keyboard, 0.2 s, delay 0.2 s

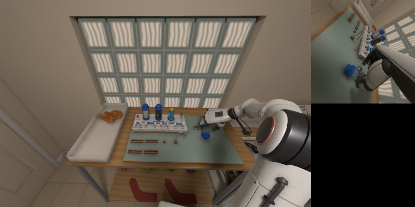R 367 587 527, 8 94 33, -97 -1 26, 43, tips 22 22 176, 22 110 178, 9 62 106, -14 57 94, -30 55 85. Base. Camera 697, 0 58 81, 100 0 0

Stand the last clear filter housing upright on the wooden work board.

> d1 f18 s1
